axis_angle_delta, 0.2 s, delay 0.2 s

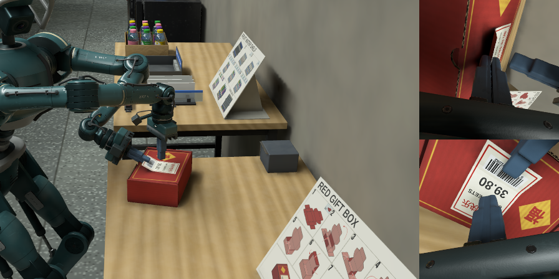R 511 11 904, -1 -1 -100, -72 70 0, 0. L 458 13 878, 90 2 -43, 43 1 90, 0. Base. Camera 900 -1560 1682, -13 90 -41, 99 17 4

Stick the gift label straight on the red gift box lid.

right position: -0.2 0.4 -3.4; rotation: 0.83 -0.53 0.15 0.3
left position: -0.1 0.0 -0.3; rotation: 0.63 0.58 -0.52 0.1
base: 0.0 0.0 0.0
